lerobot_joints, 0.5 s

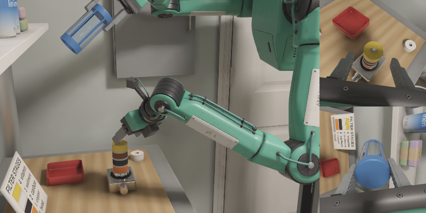R joints 90 -9 -74 80 -136 79 -31, 631 270 1350, 67 37 -64, 56 30 77, 56. L joints 6 16 5 114 47 -82 144, 572 246 1025, 53 -51 -68, -70 -72 0, 68. Torso joints 822. Camera 470 1197 1387, 1 -96 -28, -100 -1 -1
{"right_j1.pos": 89.7, "right_j2.pos": -9.4, "right_j3.pos": -73.9, "right_j4.pos": 80.3, "right_j5.pos": -136.2, "right_j6.pos": 78.8, "right_j7.pos": -31.3, "right_grip.pos": 51, "left_j1.pos": 5.6, "left_j2.pos": 15.7, "left_j3.pos": 4.6, "left_j4.pos": 113.9, "left_j5.pos": 47.0, "left_j6.pos": -81.7, "left_j7.pos": 144.2, "left_grip.pos": 61, "t1.pos": 822.1}

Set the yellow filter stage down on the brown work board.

{"right_j1.pos": 89.7, "right_j2.pos": -9.3, "right_j3.pos": -73.9, "right_j4.pos": 80.4, "right_j5.pos": -136.2, "right_j6.pos": 78.7, "right_j7.pos": -31.4, "right_grip.pos": 42, "left_j1.pos": 6.7, "left_j2.pos": 14.2, "left_j3.pos": 2.5, "left_j4.pos": 110.7, "left_j5.pos": 45.0, "left_j6.pos": -80.0, "left_j7.pos": 143.6, "left_grip.pos": 61, "t1.pos": 822.1}
